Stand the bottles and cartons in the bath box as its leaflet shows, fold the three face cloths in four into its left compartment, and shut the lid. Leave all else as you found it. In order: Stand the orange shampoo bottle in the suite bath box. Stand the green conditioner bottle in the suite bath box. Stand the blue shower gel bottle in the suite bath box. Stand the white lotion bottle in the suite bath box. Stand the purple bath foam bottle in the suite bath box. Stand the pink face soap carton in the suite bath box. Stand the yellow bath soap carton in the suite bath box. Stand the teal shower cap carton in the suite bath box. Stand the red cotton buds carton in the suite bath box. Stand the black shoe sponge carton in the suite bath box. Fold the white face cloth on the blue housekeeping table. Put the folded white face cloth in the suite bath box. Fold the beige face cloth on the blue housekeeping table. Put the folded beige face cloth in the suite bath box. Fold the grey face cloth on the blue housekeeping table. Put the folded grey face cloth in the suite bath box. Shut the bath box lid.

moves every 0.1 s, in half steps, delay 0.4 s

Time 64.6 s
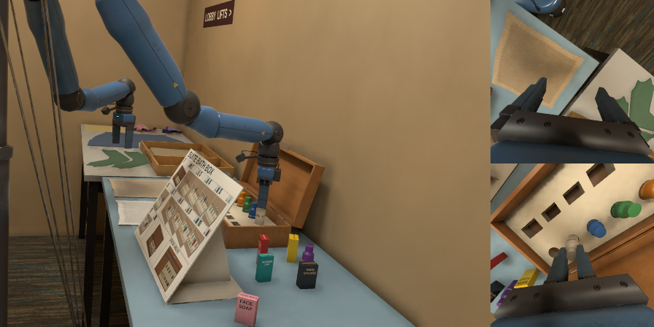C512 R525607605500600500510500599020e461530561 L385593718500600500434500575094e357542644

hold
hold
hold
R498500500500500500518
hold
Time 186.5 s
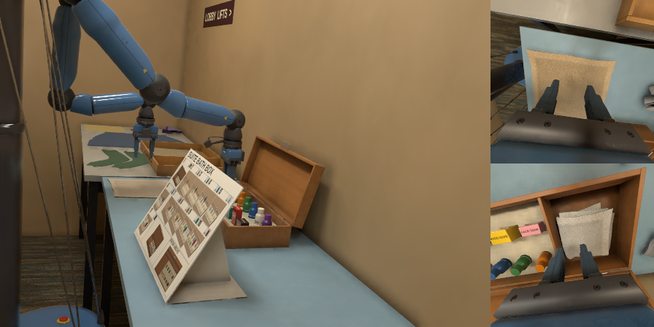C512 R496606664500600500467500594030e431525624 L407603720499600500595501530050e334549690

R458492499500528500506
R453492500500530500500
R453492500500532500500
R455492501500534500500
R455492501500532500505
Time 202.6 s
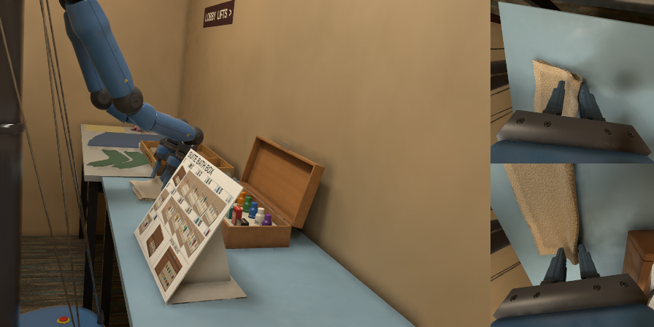C512 R441623672468594488587534534026e410536626 L423623719468594488588534534030e369544702

R485472512506472489500 L476468525508472490500
R483472513508472490504 L474468525506470489504
R484472513508470490500 L474468525506470489500
R487474512506470489504 L478468526508472490503
R484478513505472491500 L478470526507472492500
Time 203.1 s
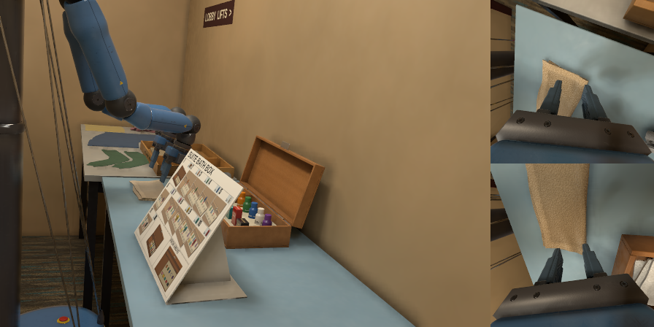C512 R440614674475596487583528548039e405539623 L420613723475596487583528548040e363546701

R486480514507470492500 L478474524507470492500
R486486514506468494500 L479480518506472494500
R484496515505470498503 L483486511505474498500
R486502516505470498500 L485492507504474499500
R486506516504468499500 L485494507504474499500
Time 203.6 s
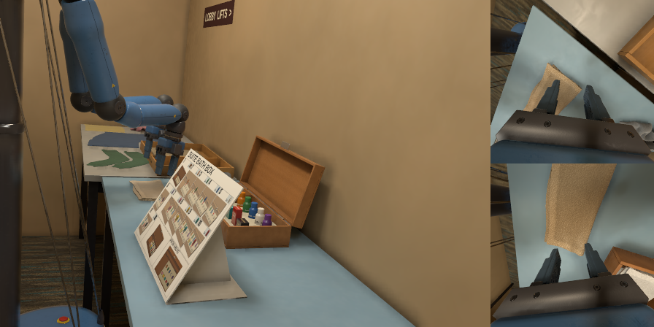C512 R436607678488599488568517571047e398542620 L414605730488599488568517572047e352548698

R484506515504468499500 L485494507504474499500
R486506516506468500503 L487494506504474499503
R486506516504468499500 L485496505504474499500
R484506513504468499500 L485496505504474499500
R484506515504468499500 L485494505504474499500
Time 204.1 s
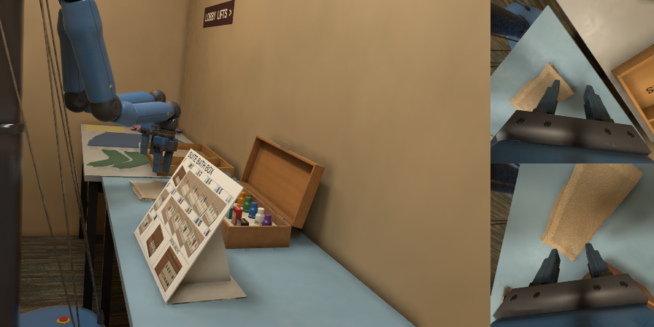C512 R432607682494599490543512589050e395543619 L409602733494599491547511587047e346549696

R484506515504470499503 L485494505505474498500
R486506516504470499500 L485494505505474498500
R484506513504468499500 L485494505504474499500
R484506513504468499500 L485494505504474499500
R486506516504468499503 L485496505503474499500
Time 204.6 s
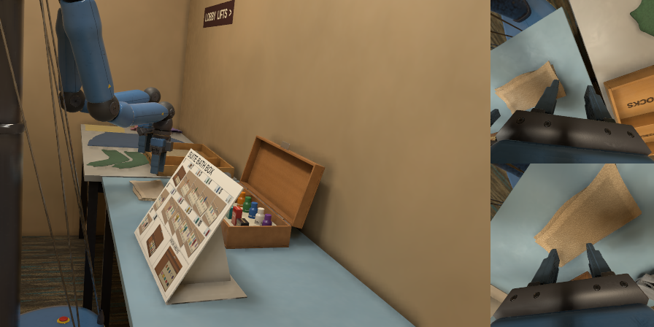C512 R428609686497600493517508598053e393543620 L405600735496600494526507596050e342549693

R486506516504470499500 L486494508503476499500
R484506513504470499500 L486494508504476499500
R487504512504474499500 L488496504504478499500
R490502509504480499500 L490496503503484499500
R494502506502488501500 L495498502502490501500
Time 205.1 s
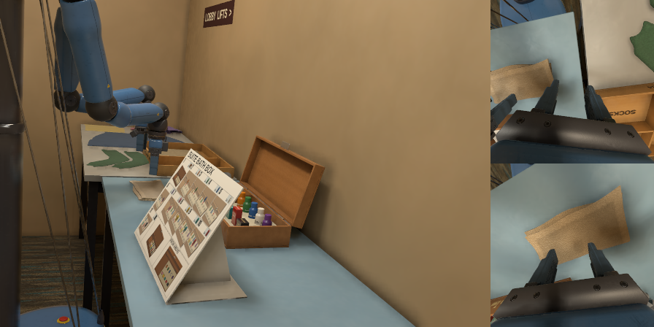C512 R424611691499600496486503599059e391544620 L401599736499600497501503600050e338549691

hold
L500500500500500500500
hold
hold
R501504498
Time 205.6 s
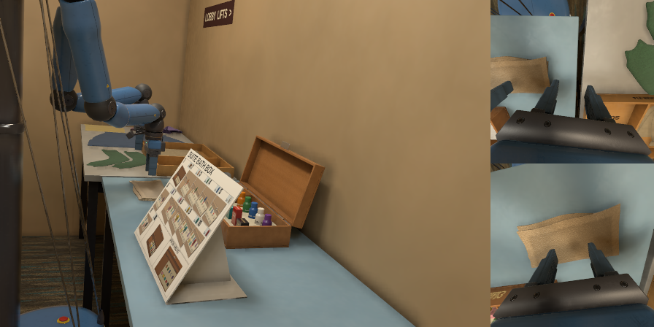C512 R420612694500600500465500594059e390544620 L398598738500600500483500599050e336549689

R503514499
R504528501
R505540504
R505546504501500498500
R506544502
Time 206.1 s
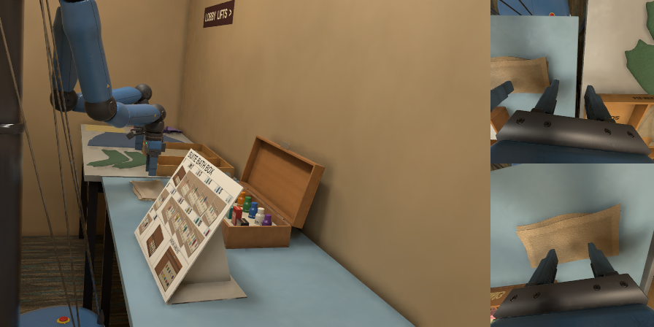C512 R421612694499600500465500594059e390544621 L399598738500600500483500599050e336549689

R504538501
R502528501
R500520500
R500516500
R500512500
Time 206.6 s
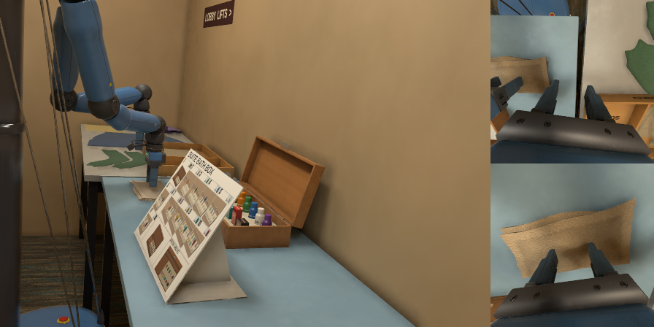C512 R422624694500600499465501594059e392542624 L399598738500600500483500599050e336549689

R500508500
hold
hold
hold
R500506500500500500494
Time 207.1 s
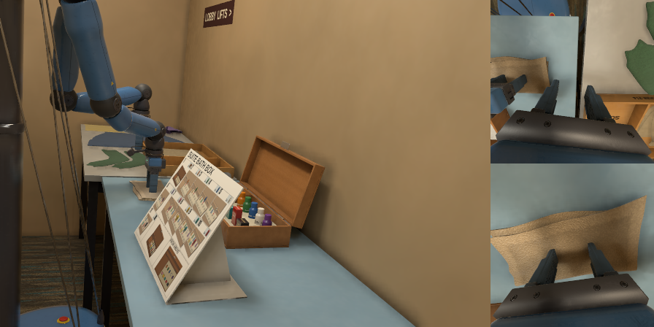C512 R422629694500600500465500594059e393541626 L398598738500600500483500599050e336549689

hold
R500504500500500500494
hold
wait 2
R499506497500502500494
hold
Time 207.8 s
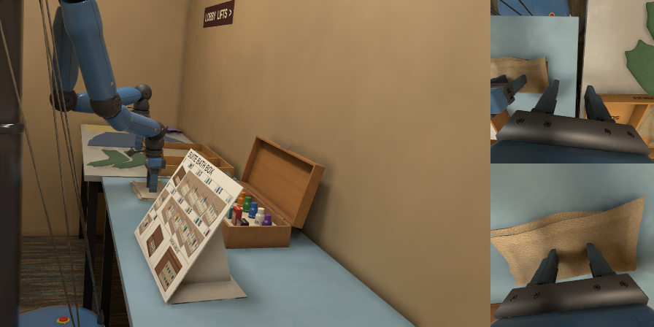C512 R422629695500600500465500594053e393541626 L398598738500600500483500599050e336549689

R499504497500500500497
R499506497500500500490
R499506497
hold
hold
R499506497499500502496
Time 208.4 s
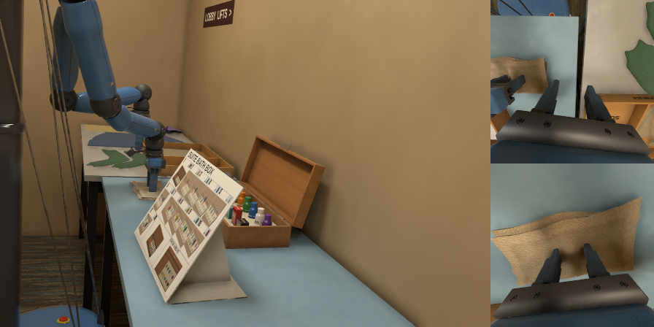C512 R422629695501600500466500594045e393541626 L398598738500600500483500599050e336549689

hold
R499504497500500500497
hold
R499506497
R499506497497500501494
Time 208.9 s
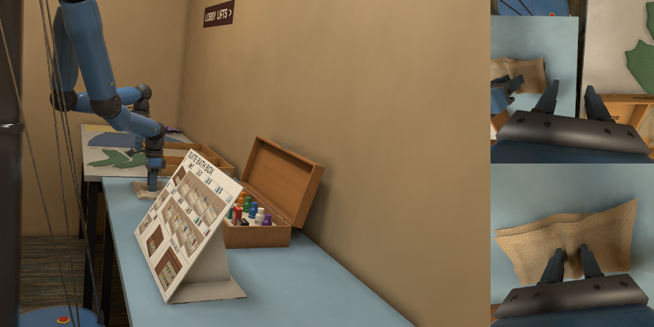C512 R422629695500600501466500594034e393541626 L398598738500600500483500599050e336549689

hold
R499506497500500500494
hold
hold
hold
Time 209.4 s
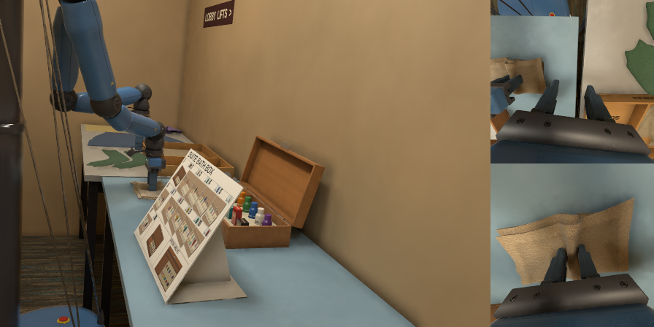C512 R422629695500600500466500594026e393541626 L398598738500600500483500599050e336549689

R499506496499500502494
hold
R499506497498500499497
hold
R499506497500498500495
hold
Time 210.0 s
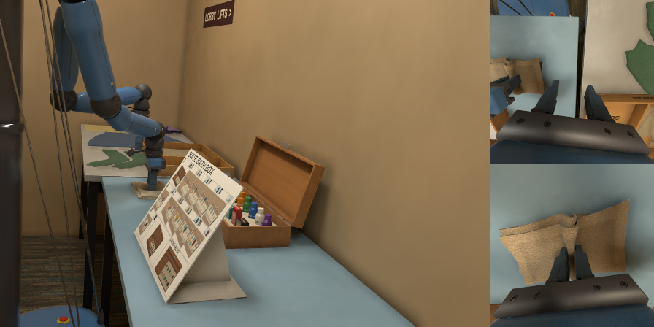C512 R422629695500600501466499594016e393541626 L398598738500600500483500599050e336549689

R499506496499500502496
hold
hold
hold
R499506497498500499496
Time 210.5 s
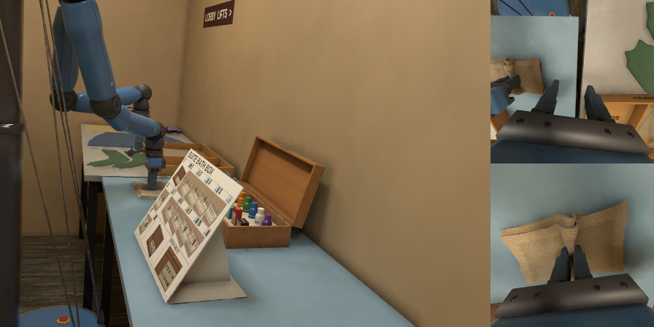C512 R422629695501600501465499594012e393541626 L398598738500600500483500599050e336549689

hold
hold
R499498497
R499486497
R499474497
R499464497500500500497
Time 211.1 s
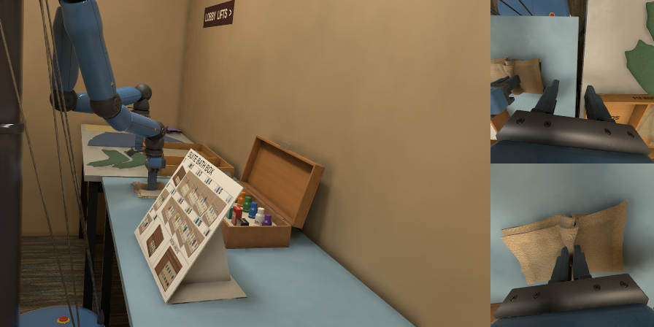C512 R422629695501600500466500594011e393541626 L398598738500600500483500599050e336549689

R500456500500500500497
R504454501500500500497
R510450502500502500497
R516444504499502502497
R521440506499502502497
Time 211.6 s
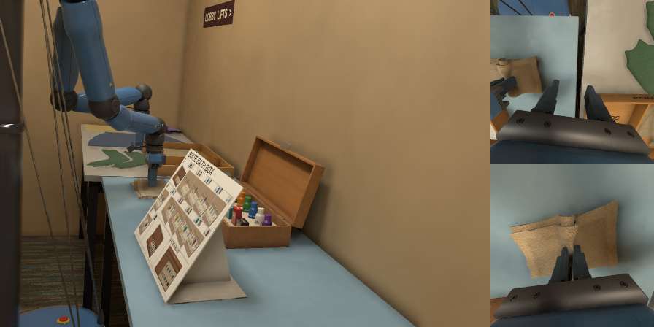C512 R422623694500600500465500594010e392542623 L399598738500600500483500599050e336549689

R526438505498502499497
R526440505498500499497
R528440506500500500500
R533444508500502500497
R540448508500502500497
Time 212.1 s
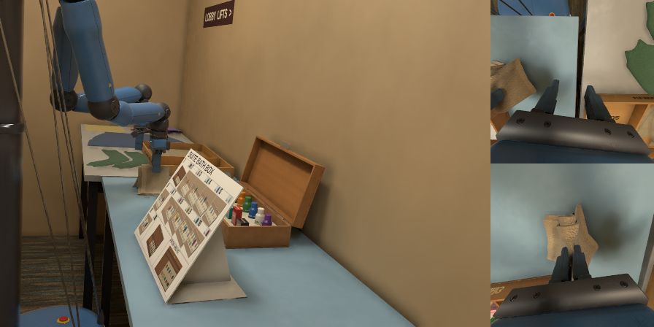C512 R426608695500600501467499594010e393543622 L398598738500600500483500599050e336549689

R549450511500500500497
R557452512498500499497
R561452514498500499497
R563456514
R561464514
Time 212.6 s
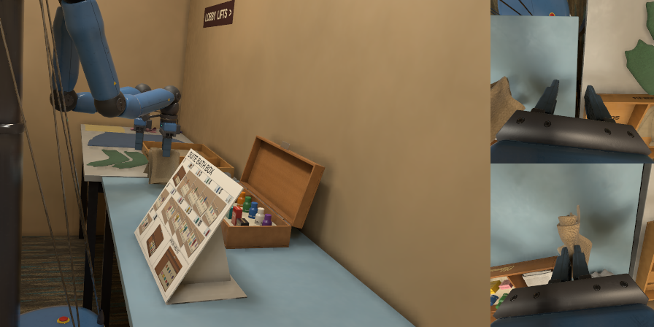C512 R433594697500600500467500595010e397540626 L398598738500600500483500599050e336549689

R561476514
R561486514
R561492514
R565494513
R565494515
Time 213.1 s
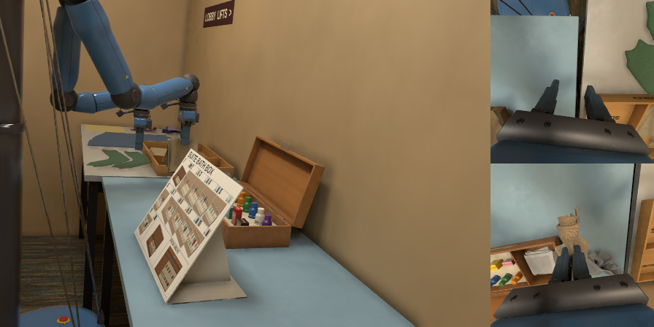C512 R451580701500600500467500594010e407533635 L399598738500600500483500599050e336549689

R565494515
R561494514
R547496511
R530496507
R515498501
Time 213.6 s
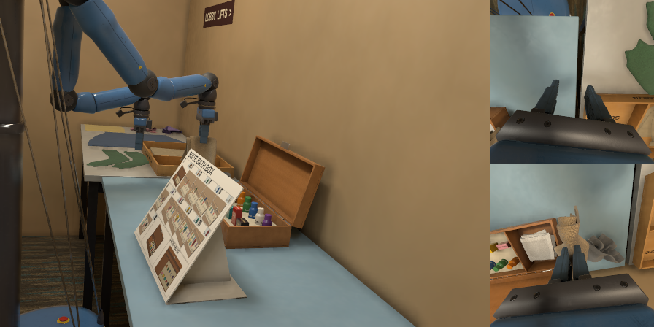C512 R469578705500600500467500594010e419522643 L399598738500600500483500599050e336549689

R504498499
hold
hold
hold
hold
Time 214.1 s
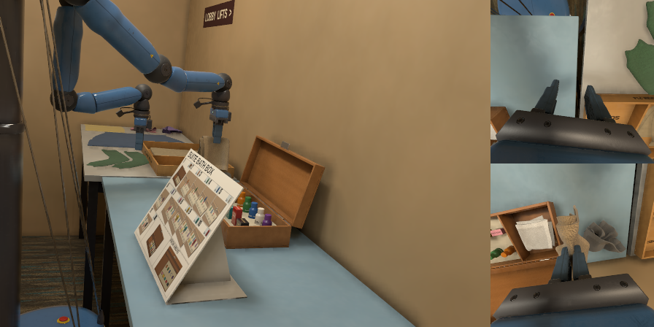C512 R480577707500600500467500594010e428510647 L399598738500600500483500599050e336549689

hold
hold
hold
hold
hold
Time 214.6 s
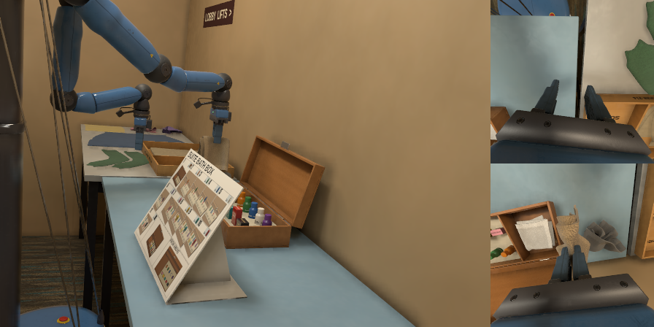C512 R480577707500600500467500594010e428510648 L399598738500600500483500599050e336549689

hold
hold
hold
hold
hold
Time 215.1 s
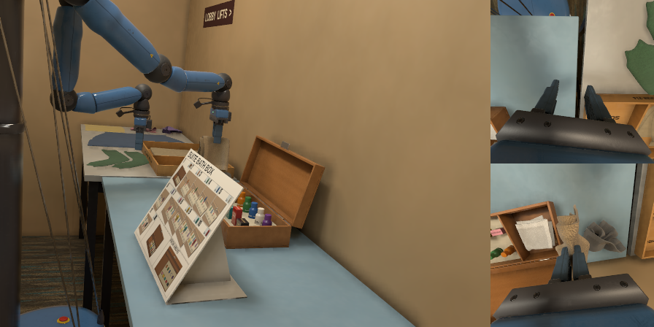C512 R480577707500600500467500594010e428510648 L399598738500600500483500599050e336549689

hold
hold
hold
R500502500 L500502500
R500514500e500516500 L500512500e500514500
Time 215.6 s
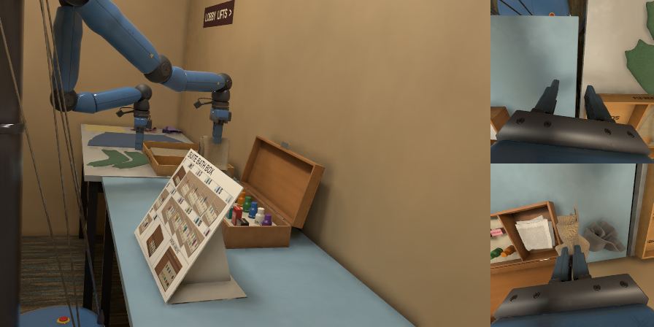C512 R480577707500600500467500594010e428510648 L399598738500600500483500599050e336549689

R500530500e498534499 L500528500e500532500
R498544499e498544499 L500542500e498542499
R500550500e500540500 L500550500e498542499
R500550500e502540501 L500552500e498540499
R500540500e500540500 L498542499e498540499
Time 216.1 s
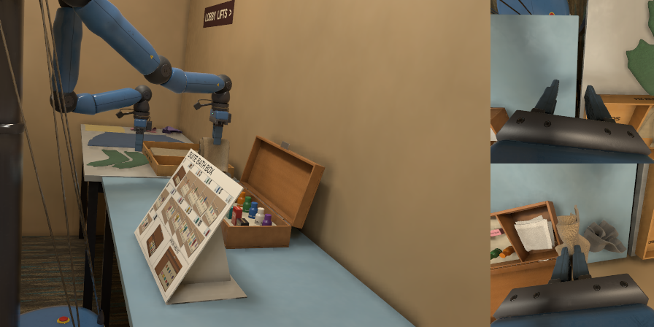C512 R480580707500600500467500594010e428511648 L399600738500600500483500599050e336550689

R500532500e500542500 L499534497e500540500
R500524500e498542499 L501524498e502538501
hold
hold
hold
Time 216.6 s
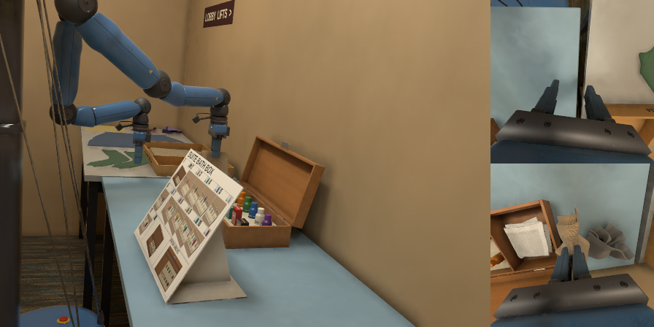C512 R480592707500600500467500594010e428523648 L399612738500600500483500599050e336562689

hold
hold
hold
R503502492
R507506481
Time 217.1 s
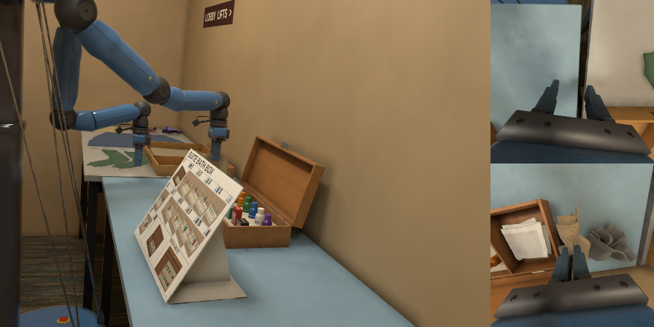C512 R480595707500600500467500594010e428528648 L399615738500600500483500599050e336567689

R511510470
R514514461
R517516459
R514520461
R516520463
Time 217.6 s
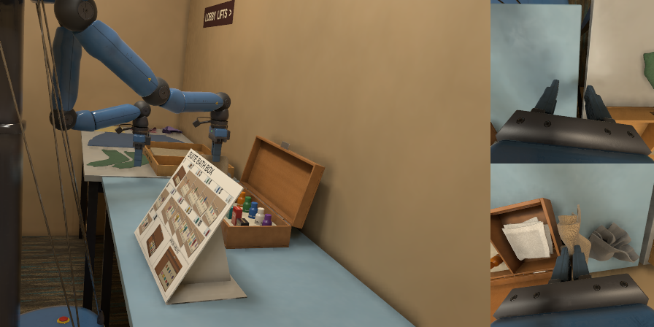C512 R481596705500600500467500594010e428529646 L399615738500600500483500599050e336567689

R513524464
R512524466
R510522465500500500497
R512522466500500500497
R513524464498502499497
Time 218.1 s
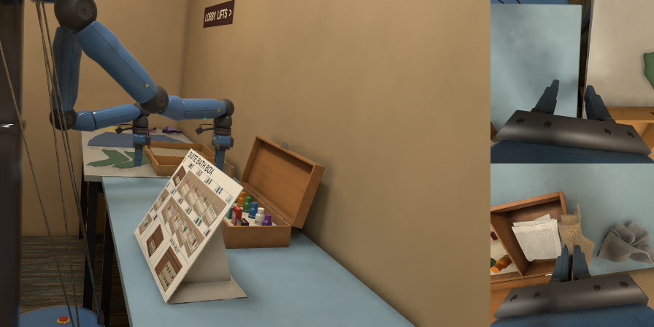C512 R486601694500600500467500594010e428535639 L399615738500600500483500599050e336567689

R512524468498500499497
R511524470500500500497
R509524469500500500497
R509524469
R509524469500500500497
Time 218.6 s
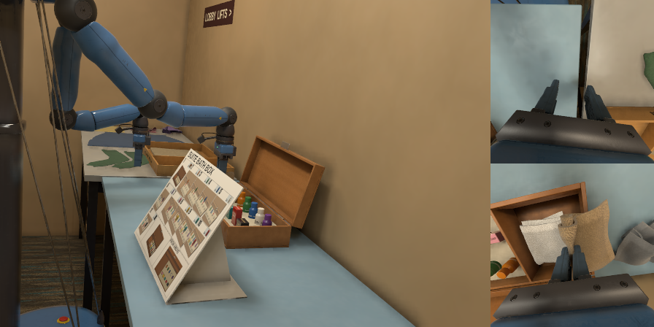C512 R489607686500600500467500595010e428539634 L399615738500600500483500599050e336567689

R510522472
R510520472
R509518469
R509516469
R511512470501500498497
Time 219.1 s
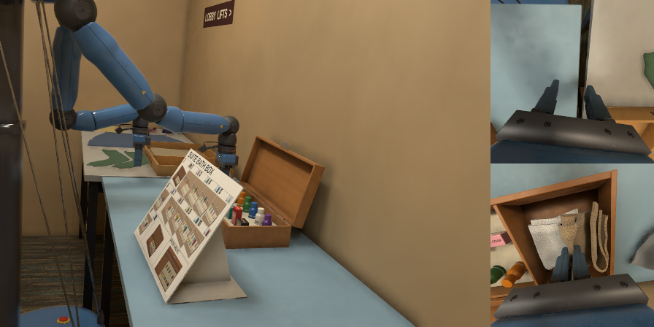C512 R492614676500600500467500594010e429541630 L399615738500600500483500599050e336567689

R510508472498500499497
R508506473
R506504477
R504502482
hold
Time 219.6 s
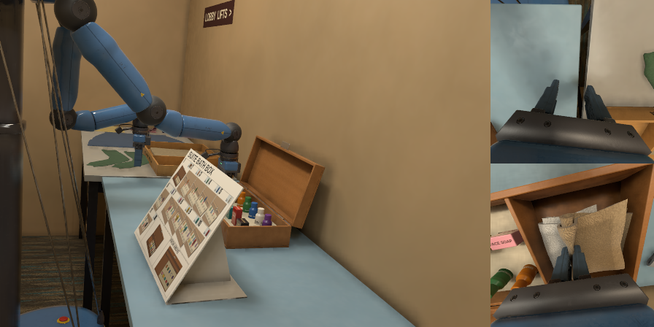C512 R495619668500600501467499594010e429543625 L399615738500600500483500599050e336567689

hold
hold
hold
hold
hold
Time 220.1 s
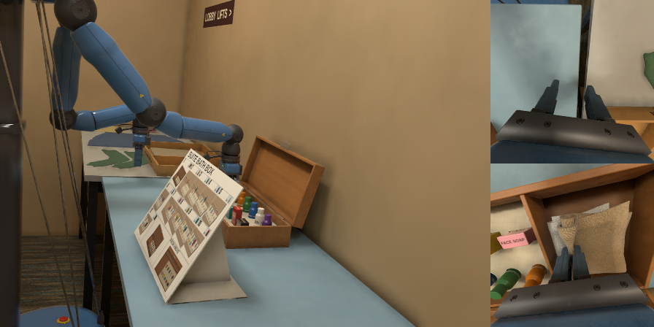C512 R496620664500600500467500594010e430544623 L399615738500600500483500599050e336567689

hold
hold
hold
hold
hold
R501500498500500500521
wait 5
R499500502
hold
hold
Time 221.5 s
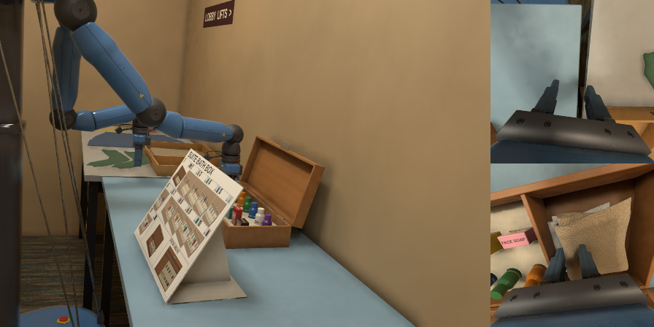C512 R496620664500600500467500594031e430544623 L399615738500600500483500599050e336567689

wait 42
R500494500
R500484500
R500474500
R500464500
R500458500501500498500
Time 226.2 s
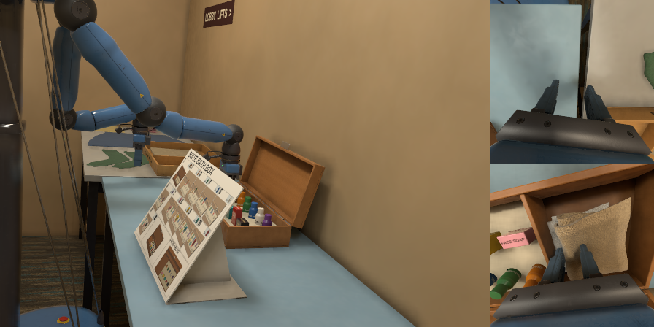C512 R496620664500600500467500594031e430544623 L399615738500600500483500599050e336567689

R497458501
R494456506501500496500
R491454514503500492500
R485452522504500489500
R482450527505500485500
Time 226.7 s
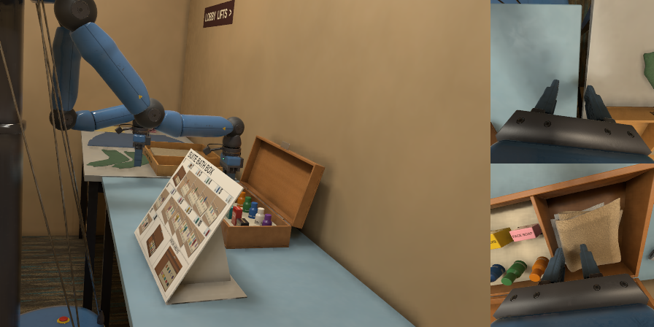C512 R496612664500600500467500594031e428545622 L399615738500600500483500599050e336567689

R481448529505500485500
R482452527505500485500
R485460522505502487500
R488472517503500491500
R495484509
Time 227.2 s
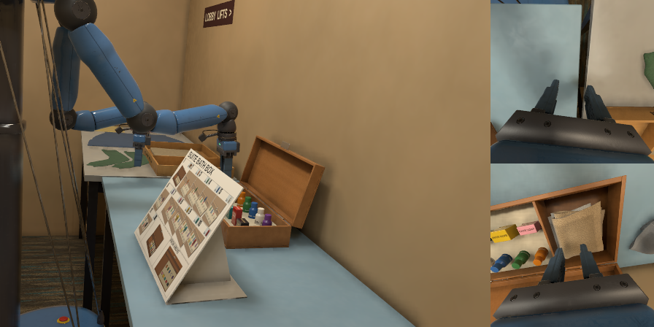C512 R493599669509599503467500594031e422550621 L399615738500600500483500599050e336567689

hold
R500500500
hold
R498500499500500500503 L500498500500500500503
R489498496501496496500 L513494498501498498500
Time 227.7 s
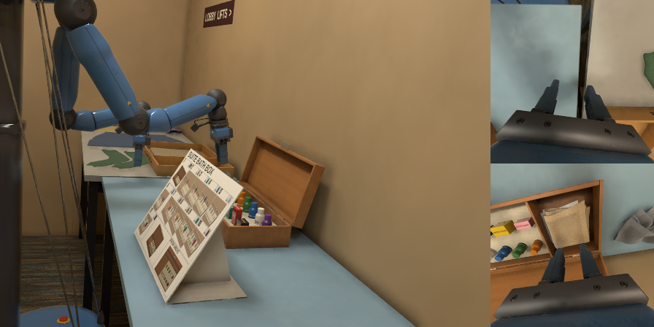C512 R489589674520598507467500594031e417552622 L399615738500600500483500599050e336567689

R478496490503492492506 L531488496501496496505
R464494483505486491500 L551482493502492494500
R453492477507480488511 L570476489501490492503
R446490474508478484500 L583472488501488492500
R442490472508478484504 L585470488503488491500
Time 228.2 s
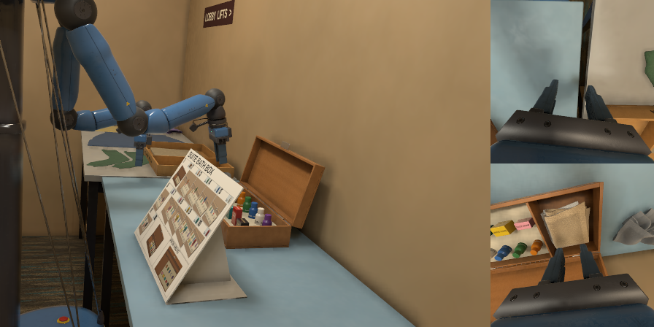C512 R488589673521597508465500594031e416553621 L401615737501600500482500598055e337567689

R441492474507478486500 L583472490503488491500
R445492476507478486500 L581476489501488492504
R451494478509480486500 L579486488501488492500
R454496479509482488504 L573498486503488492500
R458498480508484490500 L568506484503490492500
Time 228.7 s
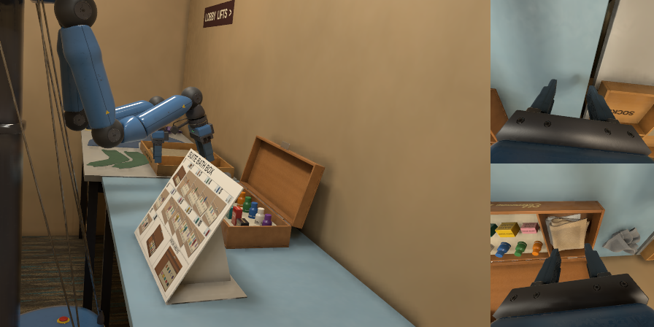C512 R474587667531593520448499585046e400562610 L422608735508600503472499596058e347567696

R460500481509486493500 L568508484503490492500
R462502482509486493500 L565510485502490494500
R464500483507486492504 L563512485502490494503
R464500483507486492500 L563512485503490492500
R461500484509486493500 L565510485503490492500
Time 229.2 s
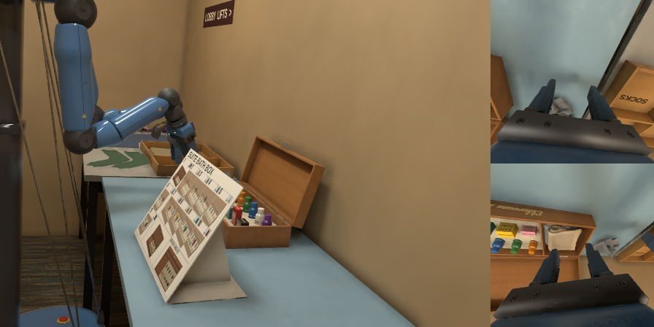C512 R462585661537587532434500575050e384567596 L440606731513599506463499593062e360565700

R461500484509486493500 L562510487502492494500
R464500483507486492500 L561510486502492494500
R471500485506490494500 L549508488502492494500
R478500490506492496503 L535506491501494496500
R487500495 L518504496
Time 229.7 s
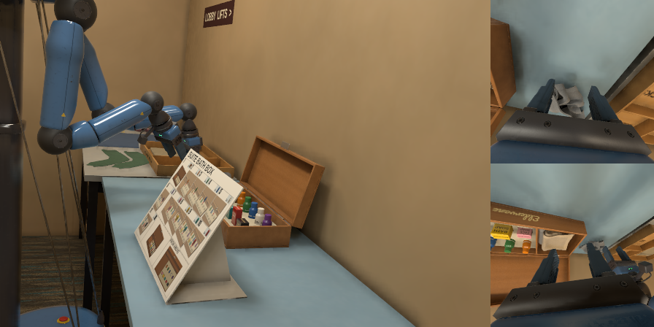C512 R450585656538581545424500565054e370566585 L460610727518598510453500588065e371561701

L507500498
hold
hold
hold
hold
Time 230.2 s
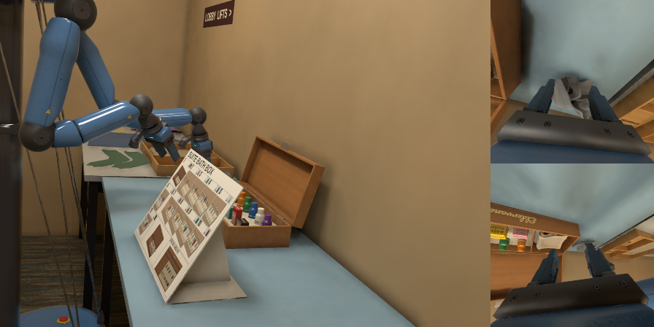C512 R444585653538577552419500559054e360564578 L471612724521597513448500586065e380558701

hold
hold
L501500504500506500500
L503502510499514502495
L503504514501522504500
L503506516501528504494
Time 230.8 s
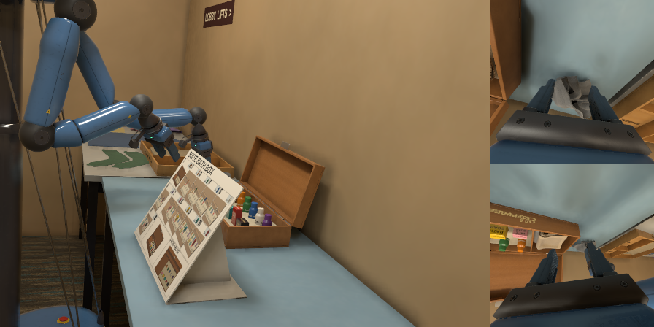C512 R444585653538577552419500559057e360564578 L470612724521597512448500586065e380558701

L504506518499532504500
L503506520499534504494
L501506520501534504494
L502506518501532504494
L504504518500532506496
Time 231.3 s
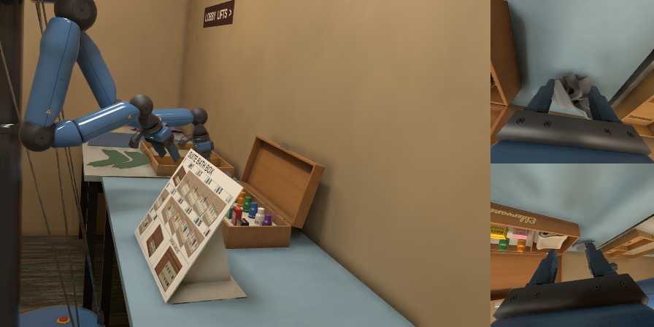C512 R444585653538577552419500559057e360564578 L471613727520598509463499593063e382557703

L504506518500534506495
L503506520501534504500
L501506520501532504496
L502504518501532504500
L501506520501532504497
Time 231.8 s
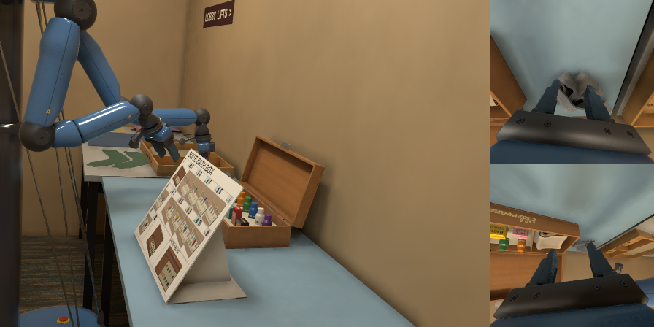C512 R444585653538577552419500559057e360564578 L472614732517598503494498600049e386554707

L501508520499530504500
L503512516499526504500
L503520514501518503500
L501530509501510503500
L500532506
